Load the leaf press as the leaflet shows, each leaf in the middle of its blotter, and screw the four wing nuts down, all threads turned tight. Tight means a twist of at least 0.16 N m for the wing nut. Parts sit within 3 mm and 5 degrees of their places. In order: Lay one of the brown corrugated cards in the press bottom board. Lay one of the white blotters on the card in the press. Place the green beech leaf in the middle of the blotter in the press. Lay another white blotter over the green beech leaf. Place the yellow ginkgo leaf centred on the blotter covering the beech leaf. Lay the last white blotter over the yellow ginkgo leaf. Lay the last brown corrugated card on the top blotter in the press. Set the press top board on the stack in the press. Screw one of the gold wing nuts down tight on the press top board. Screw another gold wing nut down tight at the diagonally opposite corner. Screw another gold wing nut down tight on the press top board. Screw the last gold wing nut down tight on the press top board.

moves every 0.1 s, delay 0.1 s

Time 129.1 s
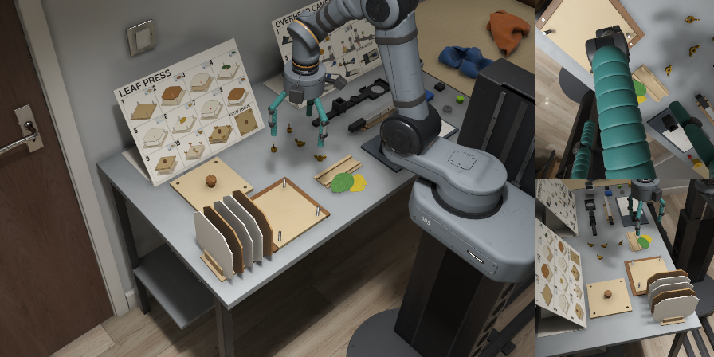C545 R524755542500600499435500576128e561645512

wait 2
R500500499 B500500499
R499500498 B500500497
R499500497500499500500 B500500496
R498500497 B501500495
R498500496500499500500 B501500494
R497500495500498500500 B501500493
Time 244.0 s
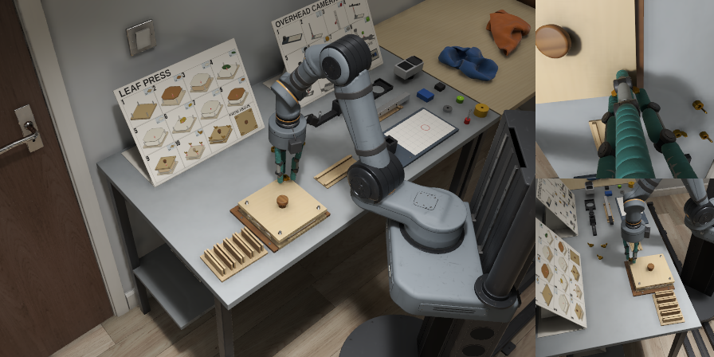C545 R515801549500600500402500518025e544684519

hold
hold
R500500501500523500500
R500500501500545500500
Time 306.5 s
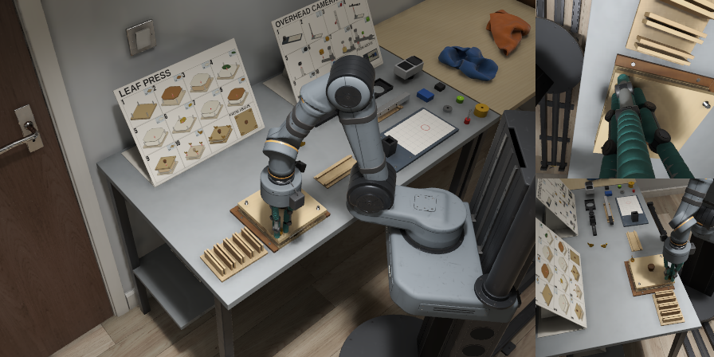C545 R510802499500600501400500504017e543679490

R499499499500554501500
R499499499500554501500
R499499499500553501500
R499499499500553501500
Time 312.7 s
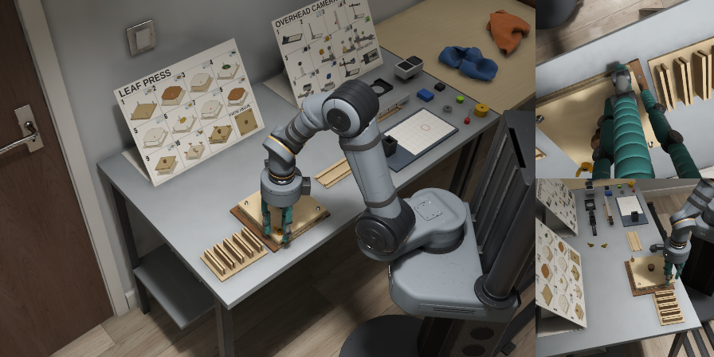C545 R510802499500600500455500411044e542683476

R500501500500447500500
R501500500500446500500
R501500500500446500500
R500500500500446500500
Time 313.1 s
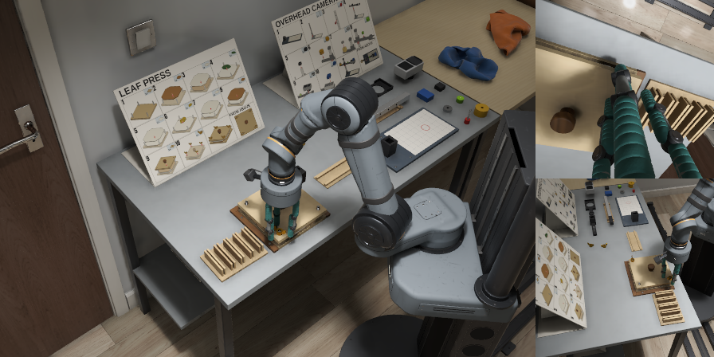C545 R510802499500600501531501405044e542682477

R500500500500446499500
R500500501500447499500
R500500500500447500500
R500500500500446500500
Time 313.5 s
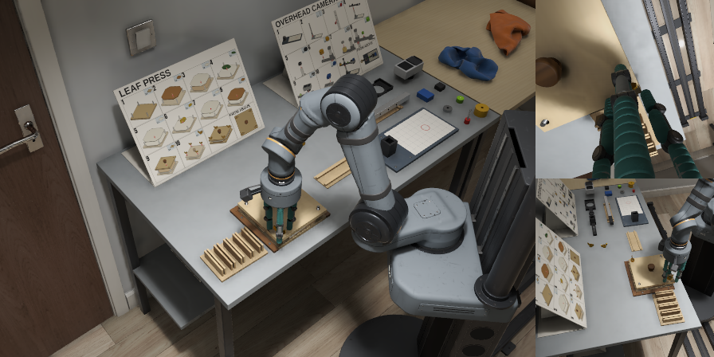C545 R510802499500600501590500456044e542681479

R500500500500446499500
R500500500500446499500
R500500500499447500500
R500500500499447500500
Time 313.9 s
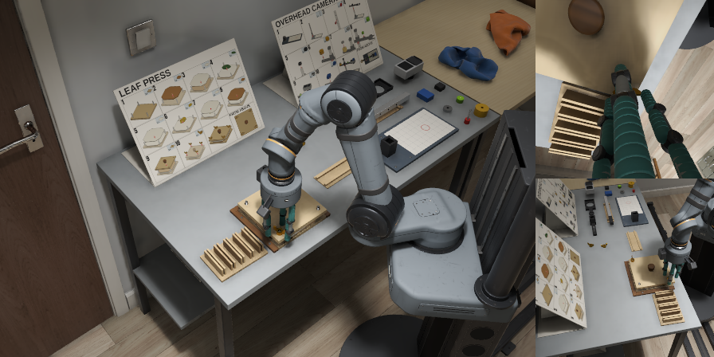C545 R510802499500600501594500534044e542681481

R500500501500447500500
R500500500500449499465
R500500500500463499500
R500500500500479500500
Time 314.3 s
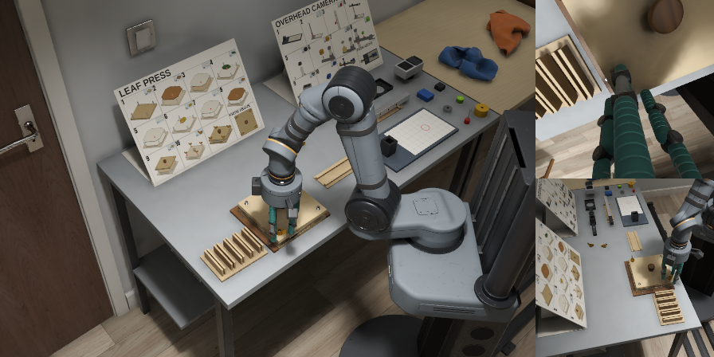C545 R510802499500600501541499591039e542680484

R500500500500491500500
hold
hold
hold
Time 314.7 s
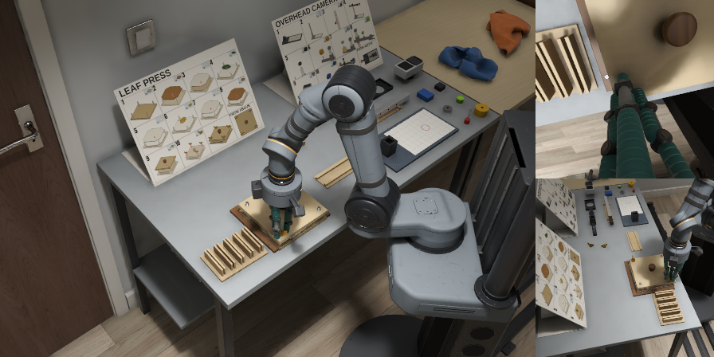C545 R510802499500600501533499594021e542680484

hold
hold
R500499500500516500500
R500499500500531500500
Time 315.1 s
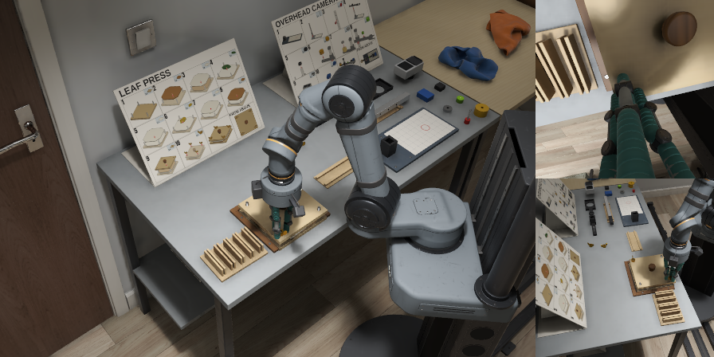C545 R510802499500600501536499593020e542680484

R500499500500530501500
R499499499500520501500
R499499499500510500500
hold
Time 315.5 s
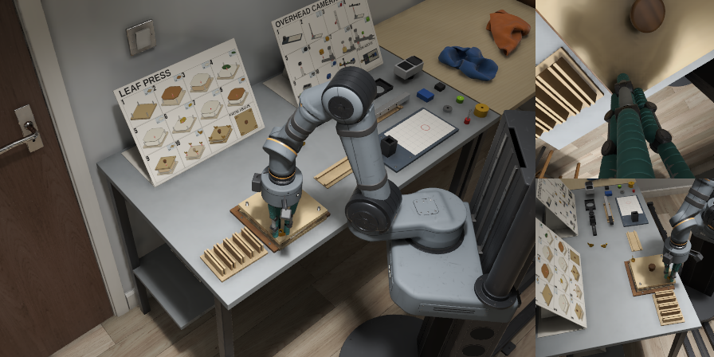C545 R511802499500600501568499573019e542680483

hold
R499499499500506500500
R499499499500511501500
R499499499500508501500
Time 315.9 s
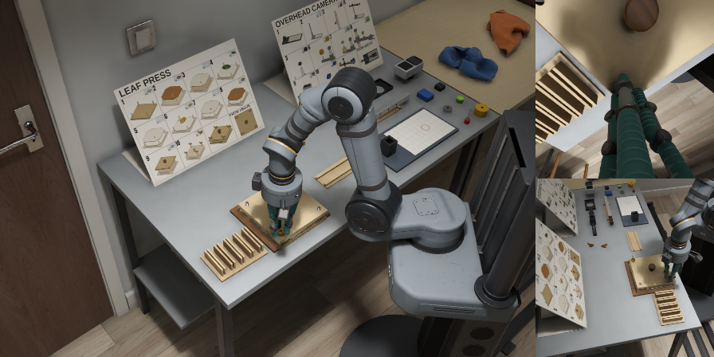C545 R511802499500600501573499568019e542680483

R498499499500503500500
hold
hold
R498499499500503500500
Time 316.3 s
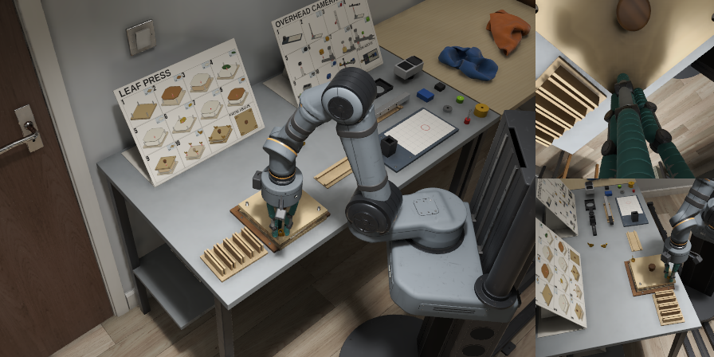C545 R511802499500600501576499565019e542680483

R498499499500508500500
R498499499500512501500
R498499499500513501500
R498499499500509500500
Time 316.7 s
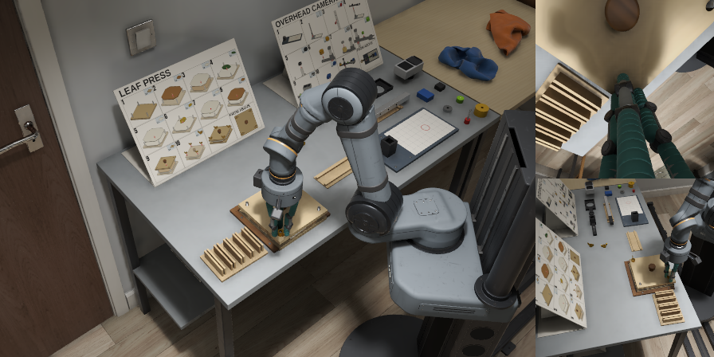C545 R511802499500600501584500554019e542680482

hold
hold
R498499499500503501500
R498499499500507501500
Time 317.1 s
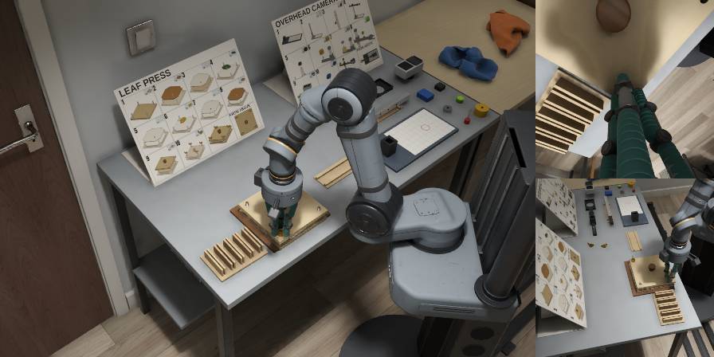C545 R511802499500600500587499549019e542680482

R498499499500511500500
R497499499500513500500
R497499499500509501500
hold
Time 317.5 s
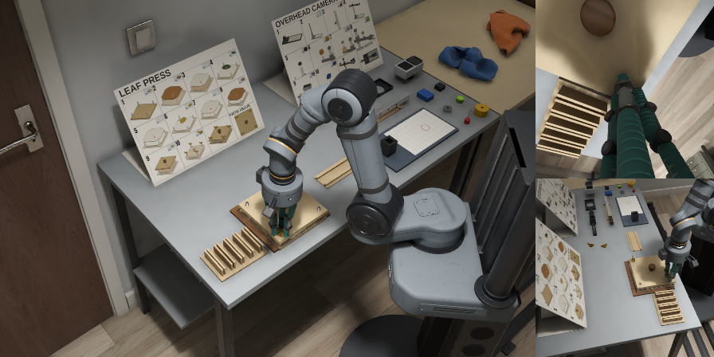C545 R511802499501600500594499534019e542680482

hold
R497499499500503501500
R497499499500506501500
R497499499500510501500
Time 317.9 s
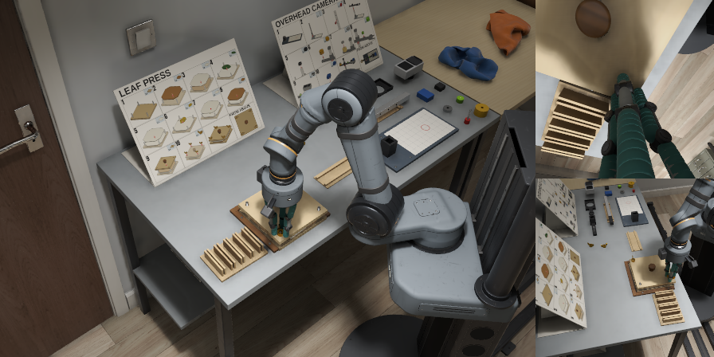C545 R511802499500600501596499530019e542680481

R497499499500513501500
R497499499500509501500
hold
hold
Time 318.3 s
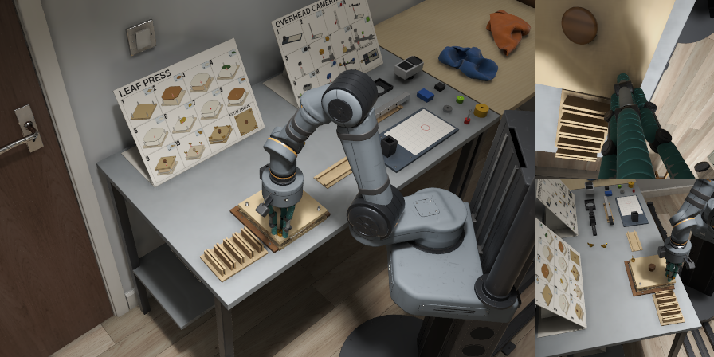C545 R511802499501600500599499516019e542681481

R496499499500504501500
R496499499500509501500
R496499499500513501500
R496499499500513501500
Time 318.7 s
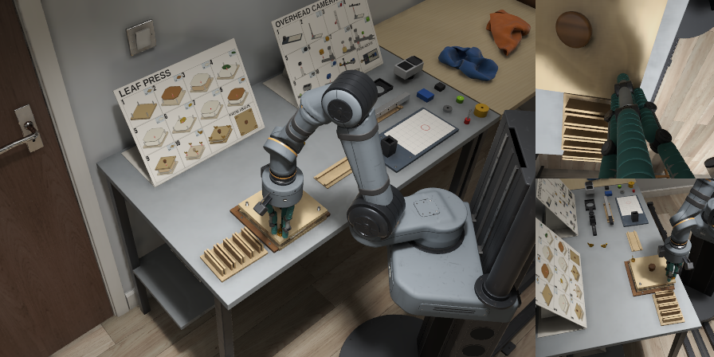C545 R511802499501600500600499507019e542681481

R496499499500509501500
hold
hold
R496499499500506501500
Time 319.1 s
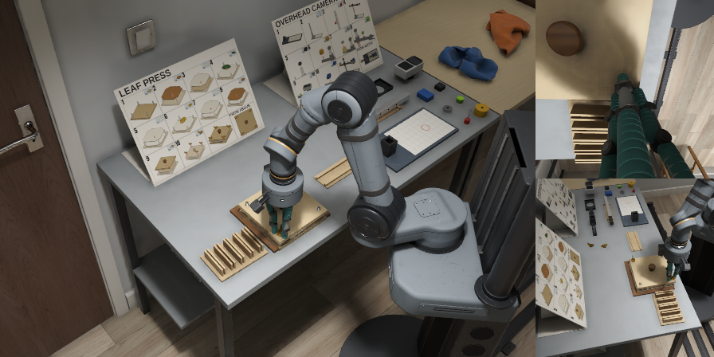C545 R512802499501600500600499496019e542681481

R496499499500512501500
R496499499500515501500
R495499499500514501500
R495499499500509501500
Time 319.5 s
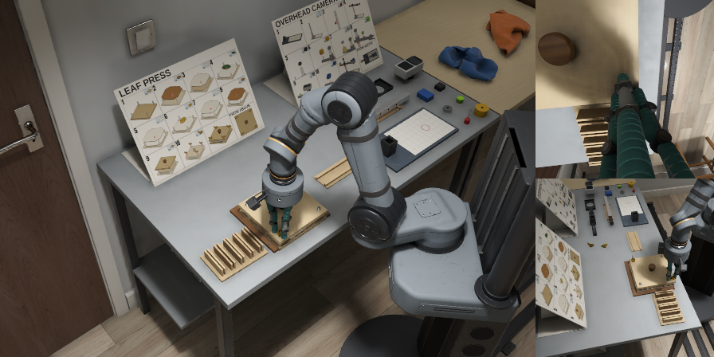C545 R512802499501600500598499479019e542681480

hold
hold
R495499499500502501500
R495499499500505501500
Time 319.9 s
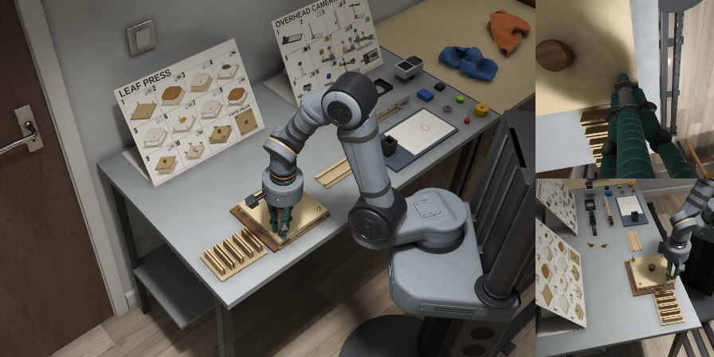C545 R512802499501600500596499472019e542681480

R495499499500510501500
R495499499500513501500
R495499500500509501500
hold
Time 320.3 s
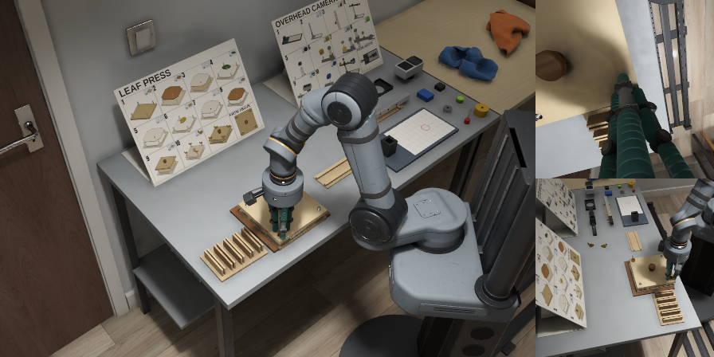C545 R512802499501600500591499459019e542681480

hold
R495499500500501501500
R495499500500504501500
R495499500500509501500
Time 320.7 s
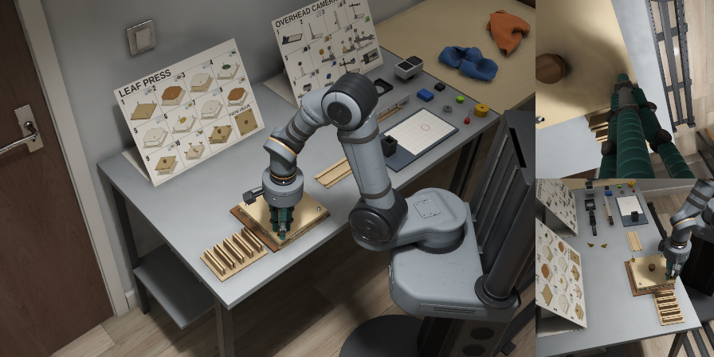C545 R512802499501600500589499455019e542681480

R495499500500512501500
R495499500500509501500
hold
hold
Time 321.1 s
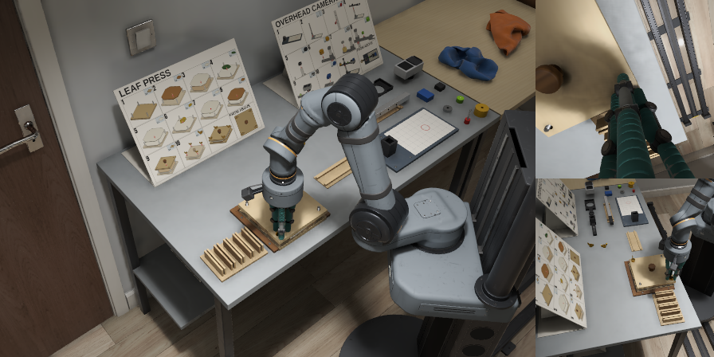C545 R512802499501600500583499444019e542681479

R494499500500509501500
R494499500500518502500
R494499500501520502500
R495499500501516501500
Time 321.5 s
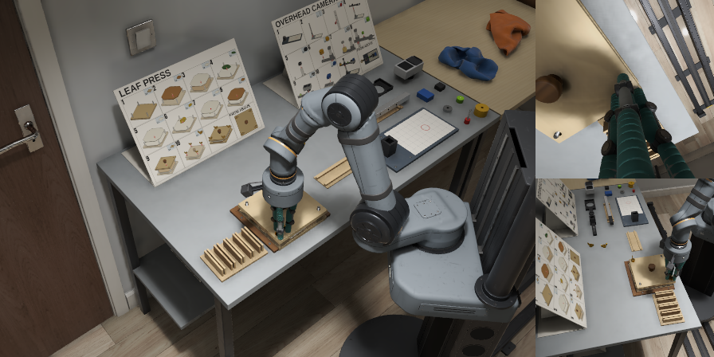C545 R512802499501600500572499431019e542682479

R495499500500509501500
hold
hold
hold
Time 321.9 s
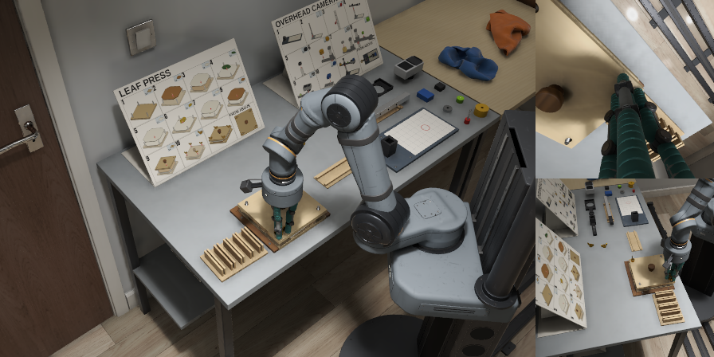C545 R512802499501600500563499423019e542682479

R495499500500511502500
R495499500500522502500
R495499500501523502500
R496499499501517501500
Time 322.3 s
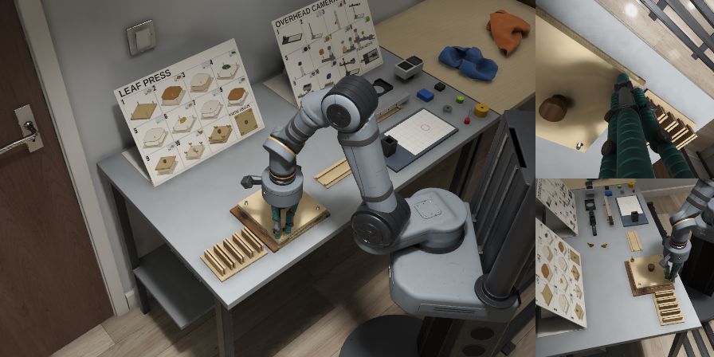C545 R511802499501600500543500410019e542682478

R496499500500510501500
hold
R496499500
hold
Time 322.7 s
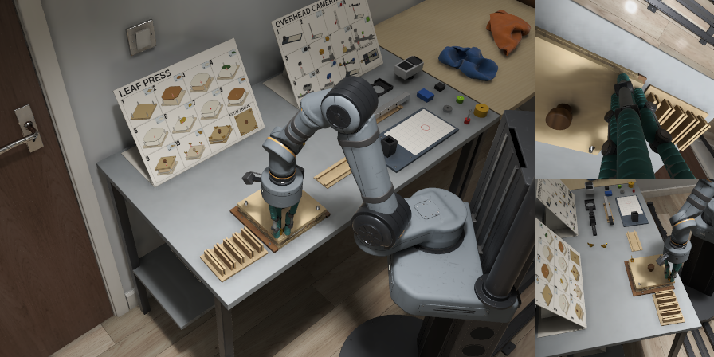C545 R511802499501600500535500406019e542682478

R497499499500500501500
R497499499500505501500
R497499499500509501500
R497499499500507501500
hold
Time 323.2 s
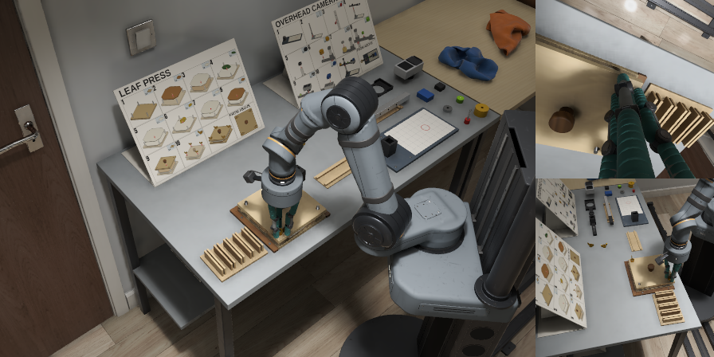C545 R511802499501600500527500404019e542682478

hold
R497499500500502501500
R497499500500504501500
R497499500500504501500
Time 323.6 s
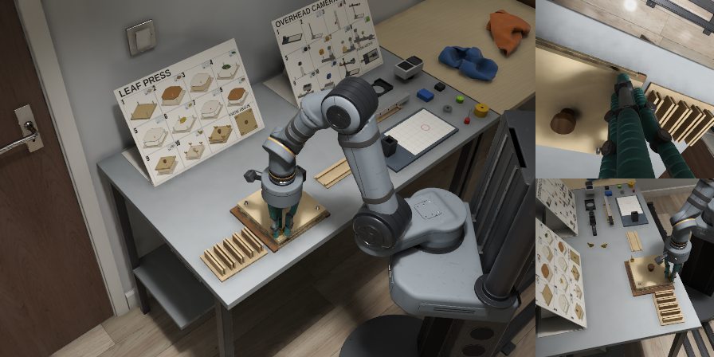C545 R511802499501600500523500403019e542682478

hold
hold
R497499500500502501500
R497499500500504501500
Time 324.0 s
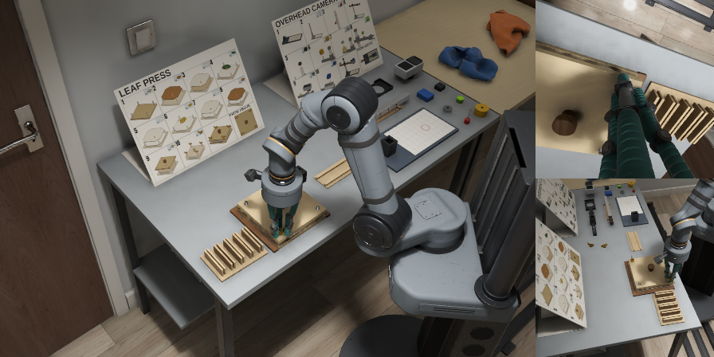C545 R511802499501600500521500402019e542682478

hold
hold
hold
R499499499500503501500
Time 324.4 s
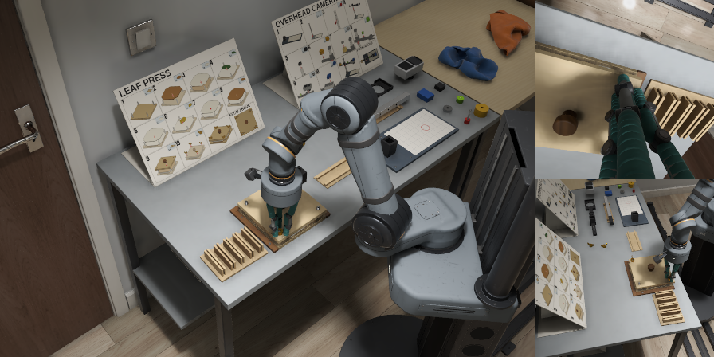C545 R511802499501600500518500402017e542682478

R499499499500505501500
R499499499500504500500
hold
hold
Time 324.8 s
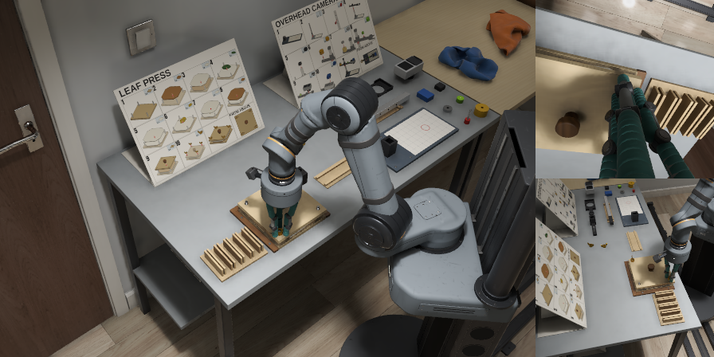C545 R511802499500600500513500401017e542682477

R499499499500503500500
R499499499500506501500
R499499499500511501500
R499499499500513500500
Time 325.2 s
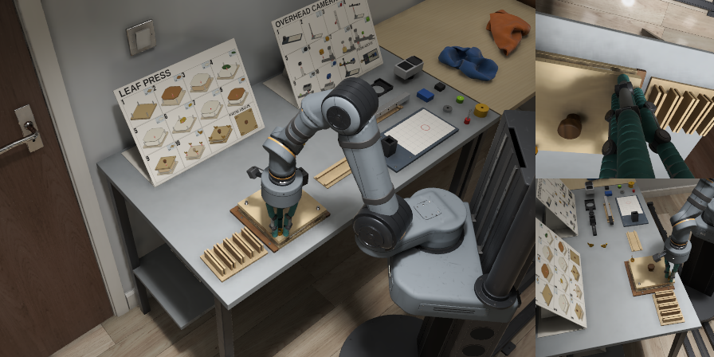C545 R511802499500600500507500400017e542682477

R499499500500509500500
hold
hold
R499499500500506500500
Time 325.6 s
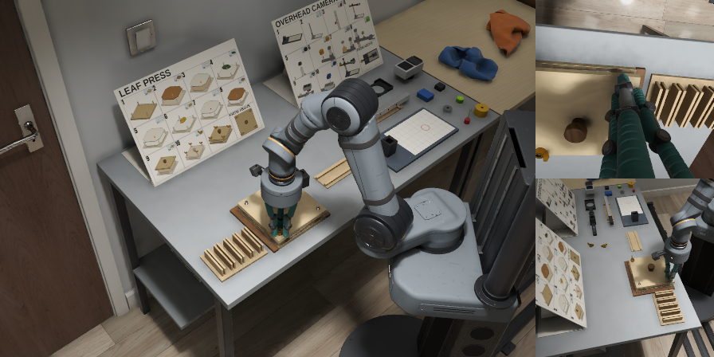C545 R511802499500600500498500400017e542682477

R499499500500509500500
R499499500500507501500
hold
hold
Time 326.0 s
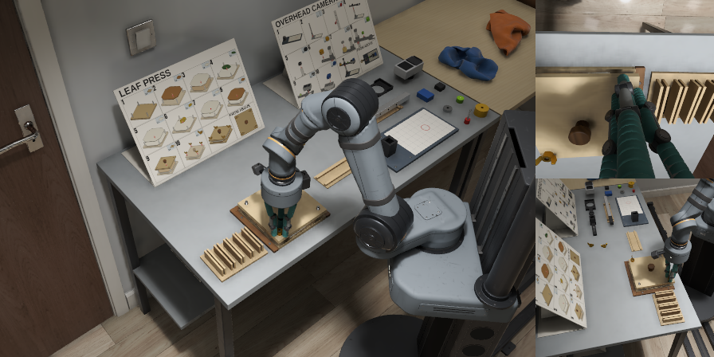C545 R511802499500600500489500401017e542683477

R499499500500505500500
R499499500500509500500
hold
R499499500500503500500
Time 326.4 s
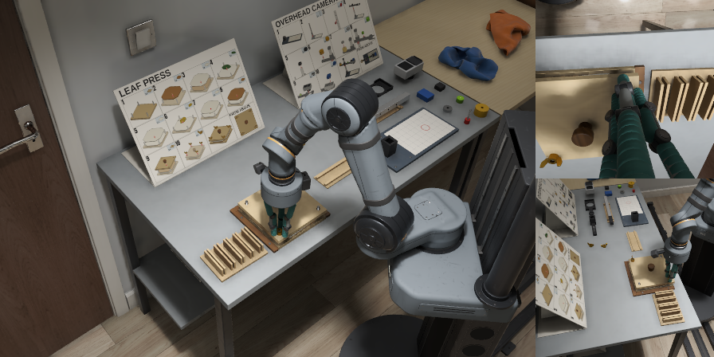C545 R511802499500600501483501401017e542683477

hold
hold
R499499500500494500514
R499497500500486500500
R500488499500488500500
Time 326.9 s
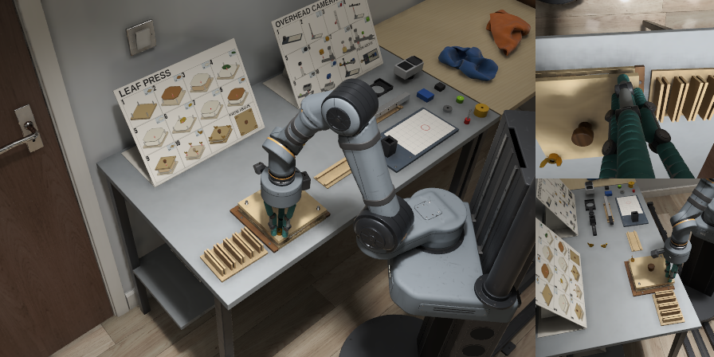C545 R511802499500600501486501401019e542683477

R501480503500497500500
R503479518500504500500
R506484535499509500500
R508491547499512500500
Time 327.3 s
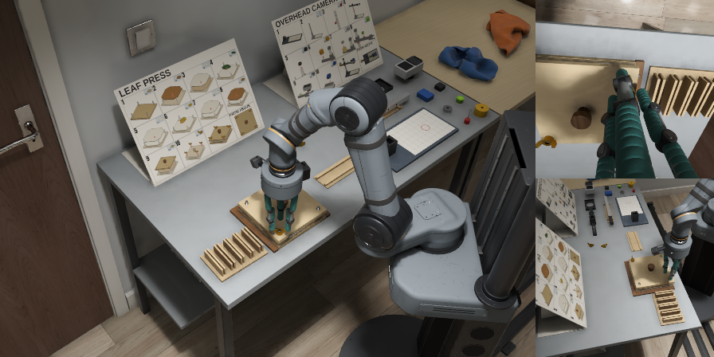C545 R511794503500600501493501400032e546680478

R509495552500513500500
R509497553500512500500
R509497553500511500500
R509498554501510500500
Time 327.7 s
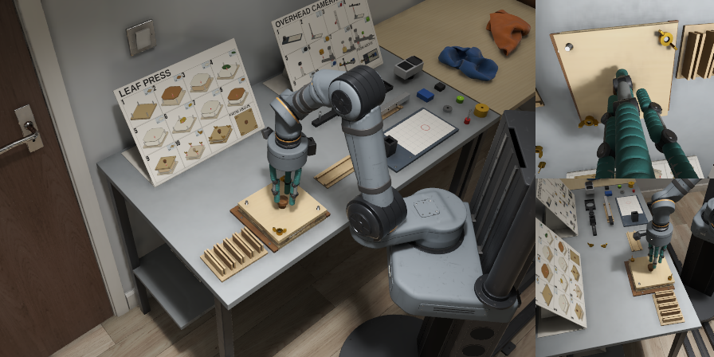C545 R515792523500600500477500403032e546681488

R509498554501509500500
R509499553501508500500
R508500553501507500500
R508500553500506500500
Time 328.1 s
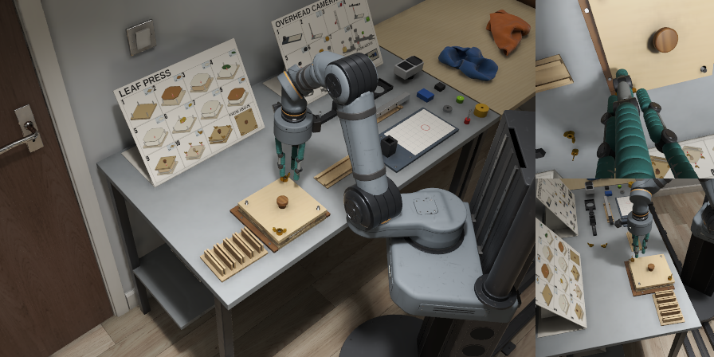C545 R519791548500600500462500407032e545685508

R509499553500506500500
R509500554501506500500
R509500553501506500500
R508503552501506500500
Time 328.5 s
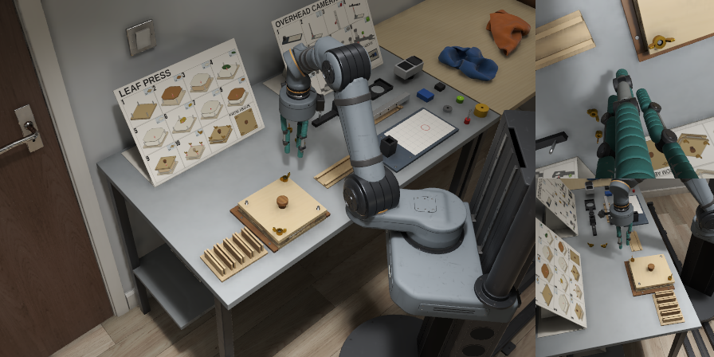C545 R523791571501600499454500411031e545691526

R508508552501506501500
R507519546501506501500
R506528537501506501500
R503529524501505500500
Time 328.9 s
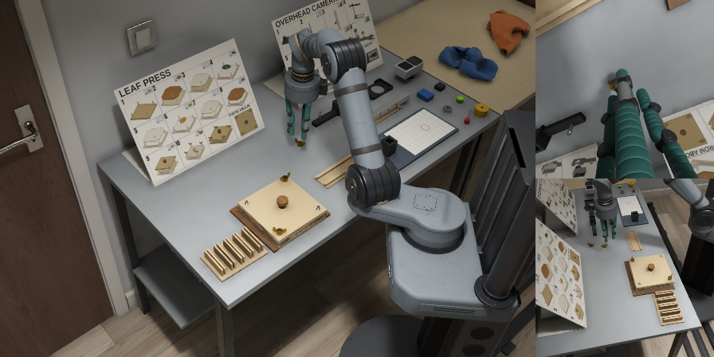C545 R527797592500600499446499416032e546701543

R501523513501504500500
R500513505
hold
hold
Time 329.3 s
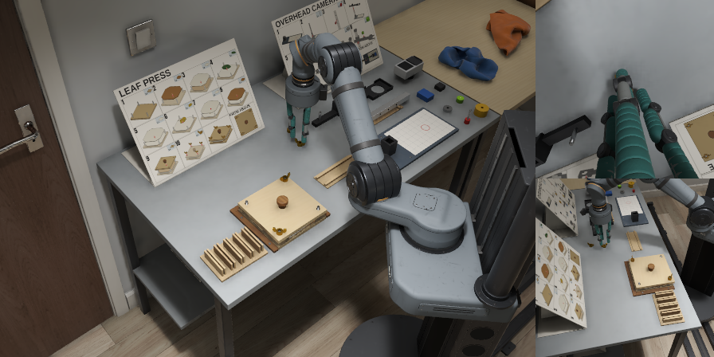C545 R528805597501600499442500418031e546705547

R499500499
hold
hold
R500506501501497500500
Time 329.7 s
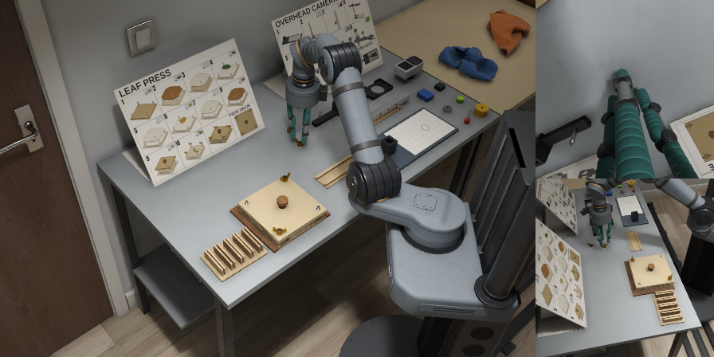C545 R528805597500600500442500418032e546705547

R499511501501494500500
R499513500
R499512500
R500511500
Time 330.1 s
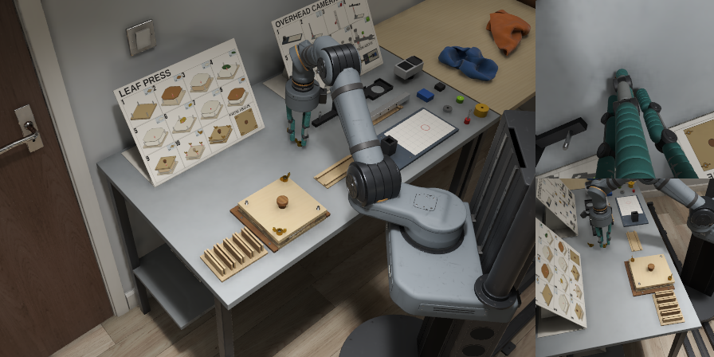C545 R527810597500600501447501415032e545707548

R500509500
R500505501
R500502500
hold
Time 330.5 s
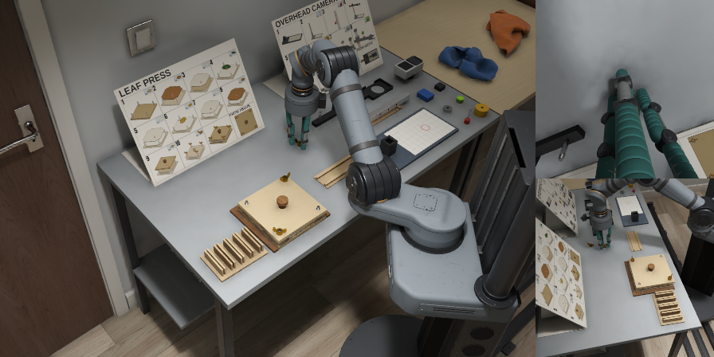C545 R527813597500600501447501416031e544709549

R501500500500500501477
hold
R500500500499500500500
hold
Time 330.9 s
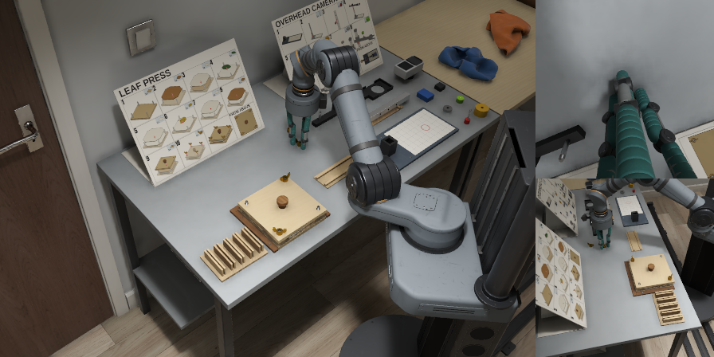C545 R528813598500600501447500415024e545709549

hold
hold
hold
hold
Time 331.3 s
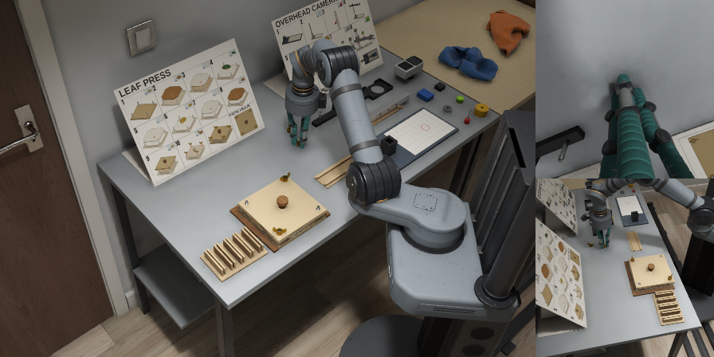C545 R527813597500600500447500415018e545709549

hold
hold
R500488499500498500500
R501477497500494500500
